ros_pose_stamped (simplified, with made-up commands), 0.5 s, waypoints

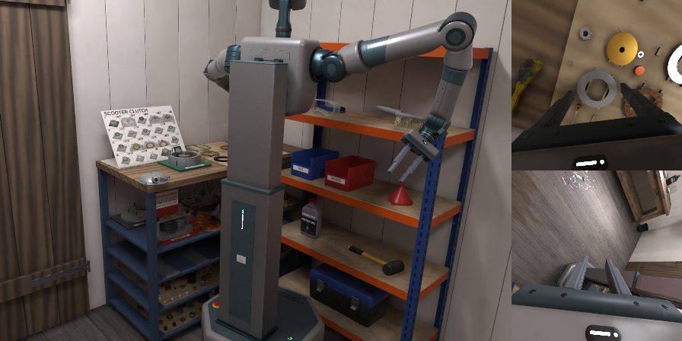R 17 -529 1044, -64 30 -71, -31 74 60, 42. L 616 571 897, -1 0 -100, -95 -31 1, 115. Base. Camera -1505 -943 1470, 80 54 -28, 57 -82 4
right_pose: {position: {x: 0.0168, y: -0.5295, z: 1.0441}, orientation: {x: 0.257, y: -0.887, z: -0.255, w: 0.287}}
right_gripper: {position: 0.0420}
left_pose: {position: {x: 0.6155, y: 0.5714, z: 0.8973}, orientation: {x: 0.809, y: -0.588, z: -0.002, w: 0.002}}
left_gripper: {position: 0.1150}
base: {forward: 0.0000, left: 0.0000, turn_left: 0.000}

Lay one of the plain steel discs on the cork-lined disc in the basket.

right_pose: {position: {x: 0.0167, y: -0.5295, z: 1.0442}, orientation: {x: 0.257, y: -0.887, z: -0.255, w: 0.287}}
right_gripper: {position: 0.0426}
left_pose: {position: {x: 0.6159, y: 0.5713, z: 0.8856}, orientation: {x: 0.809, y: -0.588, z: -0.001, w: 0.001}}
